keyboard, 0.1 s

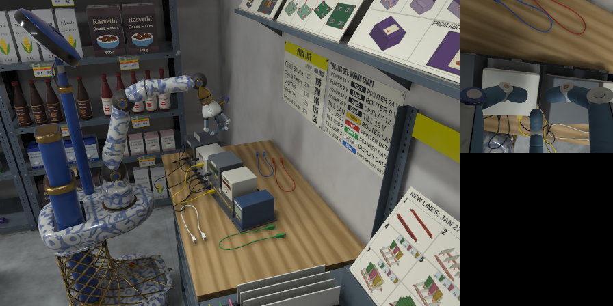R -54 677 1515, 34 94 3, 6 1 -100, 27, tips 0 -21 133, 19 11 133, -19 10 133. Base. Camera 1790, -1 46 89, 100 2 0

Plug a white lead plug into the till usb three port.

> a5 r1 s21 i1 e4 j1
